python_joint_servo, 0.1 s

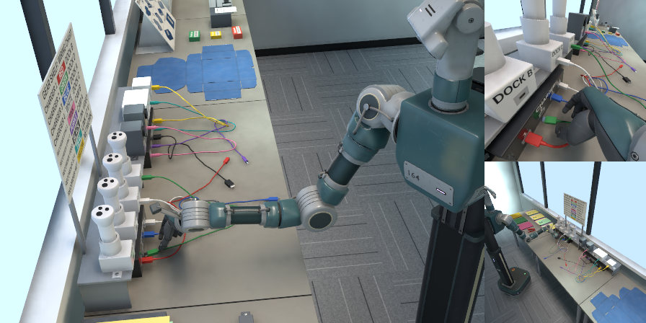R joints 19 14 23 77 -35 -76 104, 518 -541 48, 43 -23 -87, -47 -88 0, 16, tips 15 25 124, 16 68 125, 6 43 74, -10 40 66, -22 39 59. Torso joints 734. Base. Camera 995 636 1168, -45 -69 -57, -82 57 -5
arm.servo_j([0.329, 0.246, 0.403, 1.340, -0.606, -1.326, 1.817])
arm.gripper.move(0.016)
arm.move_thumb(0.015, 0.025, 0.124)
arm.move_index(0.016, 0.068, 0.125)
arm.move_middle(0.006, 0.043, 0.074)
arm.move_ring(-0.010, 0.040, 0.066)
arm.move_little(-0.022, 0.039, 0.059)
torso.move(0.734)
base.move(0.000, 0.000, 0.000)

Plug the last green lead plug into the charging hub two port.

arm.servo_j([0.279, 0.276, 0.395, 1.443, -0.502, -1.334, 1.676])
arm.move_index(0.015, 0.068, 0.125)
arm.move_ring(-0.010, 0.041, 0.065)
arm.move_little(-0.021, 0.039, 0.060)
